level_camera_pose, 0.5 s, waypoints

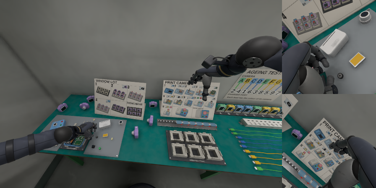R 261 269 347, 0 100 0, -11 0 99, 96, tips 15 -12 123, 21 106 124, 4 106 125, -13 107 122, -28 104 102. L -315 612 306, 10 99 -2, -8 -1 -100, 9, tips 17 -29 107, 18 -65 108, 6 -43 74, -10 -41 66, -21 -40 59. Base. Camera 656, 0 65 76, 100 0 0
R565567337500600500489500599096t500500500i500500500m500500500r500500500l500500500 L421653326510599498492499400009t500500500i500500500m500500500r500500500l500500500 B500500500

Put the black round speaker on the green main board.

L423657326510599499492500400010t500501500
